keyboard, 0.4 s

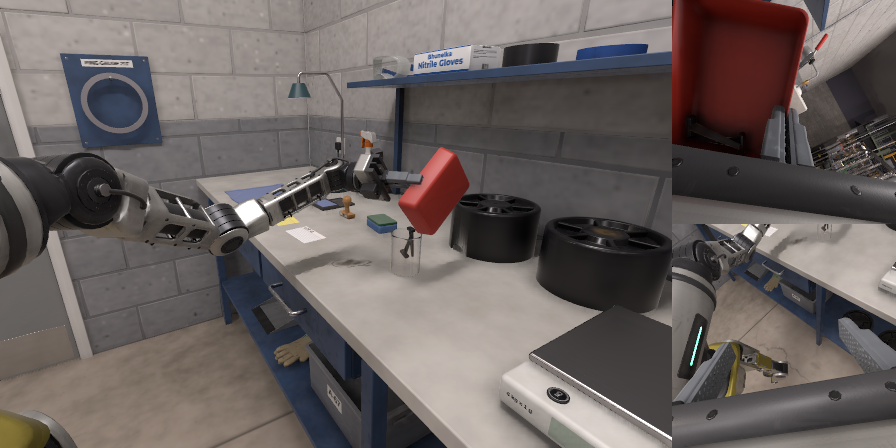R -170 21 104, 11 58 81, 99 1 -13, 110. L 163 158 719, 82 -5 -57, -42 -73 -54, 2. Camera 1287, -1 33 95, 100 2 0

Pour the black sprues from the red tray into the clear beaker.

L> a6 r1 w9 k4 l3 x2
